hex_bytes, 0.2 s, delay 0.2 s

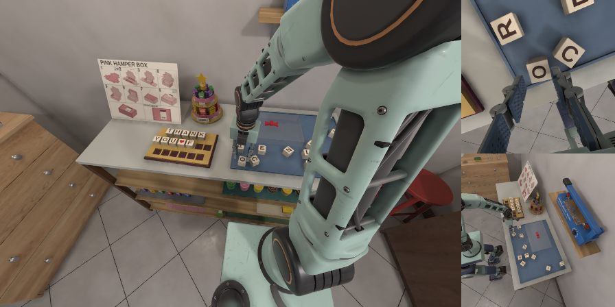R 49 535 381, 0 100 0, 96 0 -27, 40. Base. Camera 1431, 0 81 59, 100 0 0

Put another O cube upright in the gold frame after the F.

7F280A837800800800B58800800800
